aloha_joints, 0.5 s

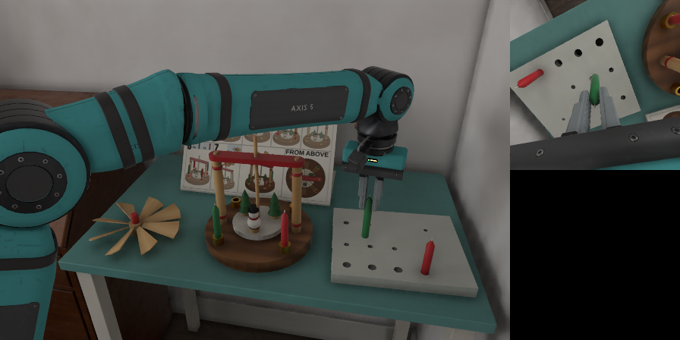R joints 17 16 82 0 82 -37, 788 -223 943, 0 0 -100, -34 94 0, 14. Camera 151 -529 1394, 63 61 -48, 68 -73 -4
[0.296, 0.281, 1.424, -0.004, 1.435, -0.642, 0.13]

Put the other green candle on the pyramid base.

[0.128, 0.259, 1.425, -0.004, 1.458, -0.465, 0.00]
